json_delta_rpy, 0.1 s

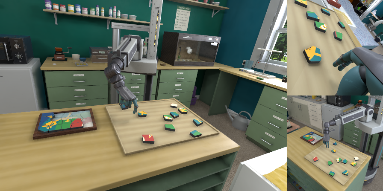R 594 57 64, 0 -1 -100, 44 90 -1, 73, tips 15 4 122, 24 91 122, 6 91 123, -9 31 78, -18 33 70. Base. Camera 1405 136 490, -92 0 -38, -4 100 9

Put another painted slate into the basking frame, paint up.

{"arm": {"position": {"x": -7.0, "y": 16.2, "z": -0.5}, "rotation": {"roll": 0.0, "pitch": 0.0, "yaw": 2.6}}}
